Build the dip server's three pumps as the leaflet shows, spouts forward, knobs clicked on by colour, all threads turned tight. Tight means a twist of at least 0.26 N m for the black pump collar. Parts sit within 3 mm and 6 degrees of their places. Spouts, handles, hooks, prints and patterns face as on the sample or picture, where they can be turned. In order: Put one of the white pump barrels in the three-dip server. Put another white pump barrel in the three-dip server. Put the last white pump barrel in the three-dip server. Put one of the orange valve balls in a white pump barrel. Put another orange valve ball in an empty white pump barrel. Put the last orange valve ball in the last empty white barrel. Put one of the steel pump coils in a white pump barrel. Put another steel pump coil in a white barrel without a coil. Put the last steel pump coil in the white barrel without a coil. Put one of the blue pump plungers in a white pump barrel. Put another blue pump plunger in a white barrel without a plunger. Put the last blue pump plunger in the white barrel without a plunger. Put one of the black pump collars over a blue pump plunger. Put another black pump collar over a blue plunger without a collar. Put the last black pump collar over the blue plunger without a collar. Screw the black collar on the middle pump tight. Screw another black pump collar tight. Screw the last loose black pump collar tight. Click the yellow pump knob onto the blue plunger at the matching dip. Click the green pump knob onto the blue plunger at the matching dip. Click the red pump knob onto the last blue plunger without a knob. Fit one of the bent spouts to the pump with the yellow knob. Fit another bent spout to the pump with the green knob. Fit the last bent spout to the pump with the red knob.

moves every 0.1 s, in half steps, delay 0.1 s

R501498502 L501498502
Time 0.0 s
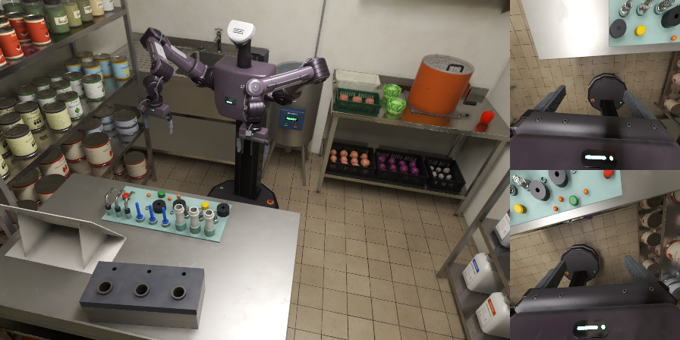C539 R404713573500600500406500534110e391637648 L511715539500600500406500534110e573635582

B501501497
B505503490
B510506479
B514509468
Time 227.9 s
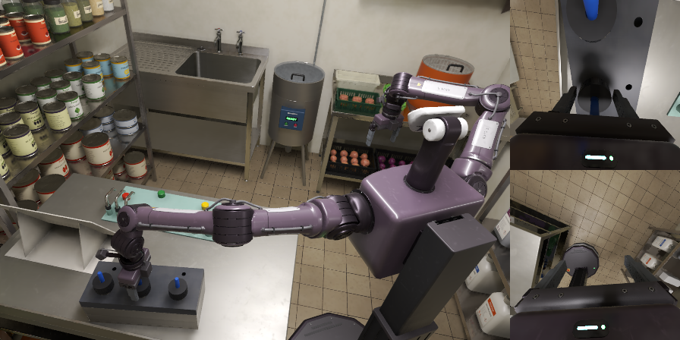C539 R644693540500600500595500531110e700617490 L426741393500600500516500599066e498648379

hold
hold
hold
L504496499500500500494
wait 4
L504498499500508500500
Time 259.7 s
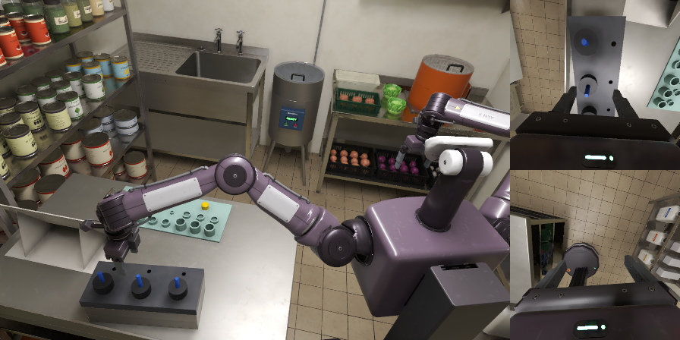C539 R663693497500600500599500511110e708617441 L420716399500600500515500599068e497630404

B484508484
hold
hold
hold
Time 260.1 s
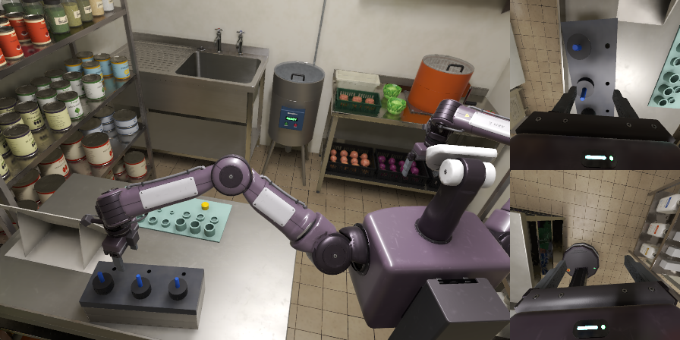C539 R666693489500600500600500507110e708617427 L419716402500600500519500598068e496630403

hold
hold
hold
hold
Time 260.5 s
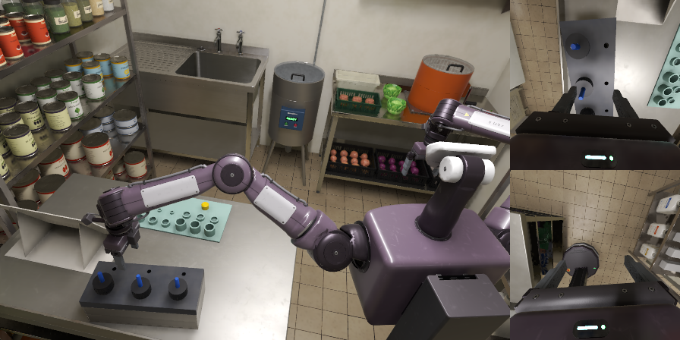C539 R666693490500600500600500507110e708617427 L419716402500600500519500598068e496630403

hold
hold
hold
L496502495500496500500
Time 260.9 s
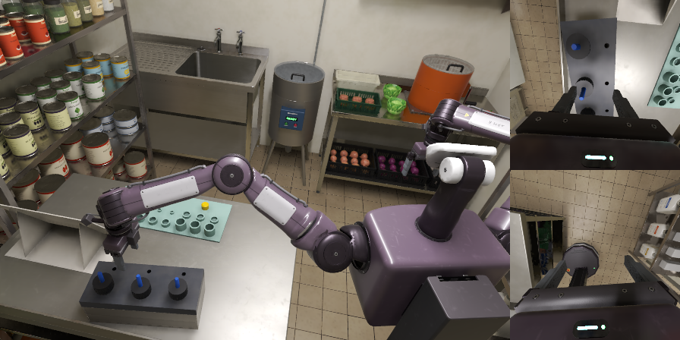C539 R666693490500600500600500507110e708617427 L419716403500600500519500598068e496630403

L488506489500490500500
L475514487500480500500
L464520487501470502500
L456526483501466502500
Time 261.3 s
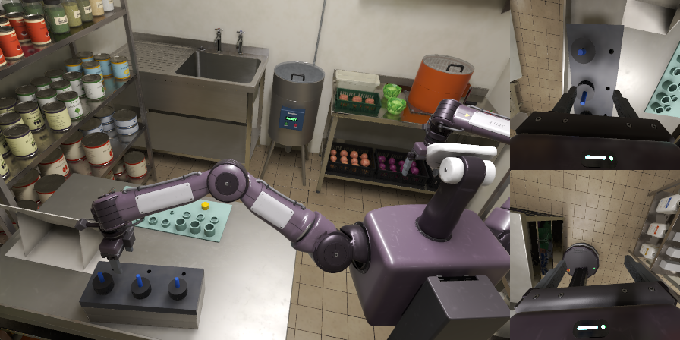C539 R666693490500600500600500507110e708617427 L414719401500600499508501600068e493632399

L454528481502464499500
L454528481502462499500
L456528481501464502500
L463526485499470503500
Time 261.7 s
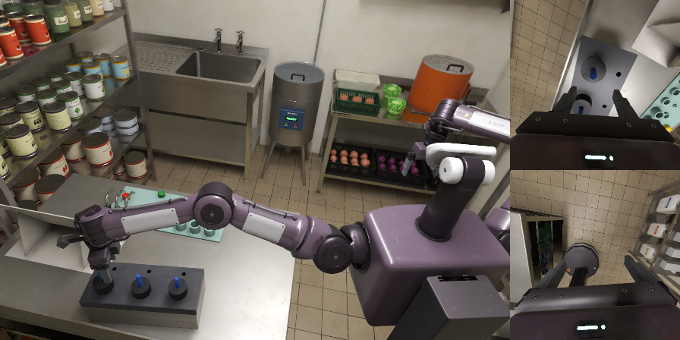C539 R666693490500600500600500507110e708617427 L404725397501600500480500598068e486643389

L473524488501478502500
L485520492501486502500
L494516494501492502500
L499508496
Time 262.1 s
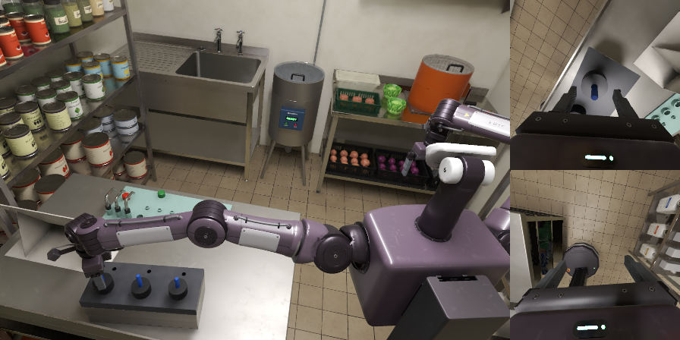C539 R666693490500600500600500507110e708617427 L398731395500600500465500594068e483655384

hold
hold
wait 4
L505496496
hold
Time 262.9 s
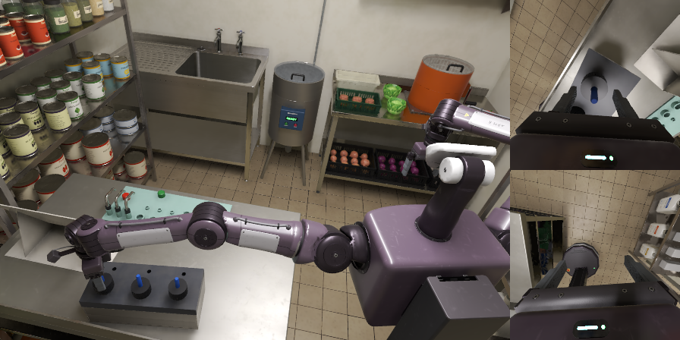C539 R666693490500600500600500507110e708617427 L398732395500600500465500594068e483655384

hold
hold
L505506496
L506518494499500498500
L504528494
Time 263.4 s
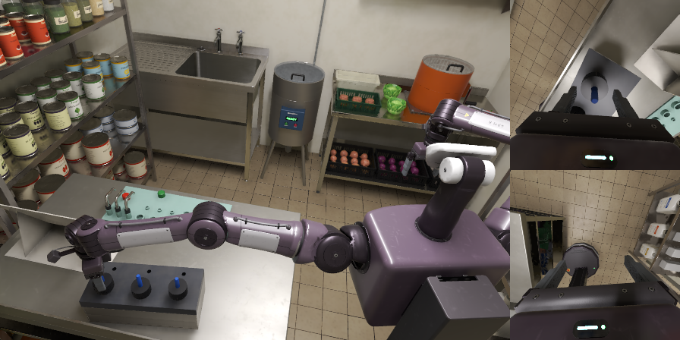C539 R666693490500600500600500507110e708617427 L398733395500600500465500594068e483656384

L503530497
L504524499
L506518498
L505508496
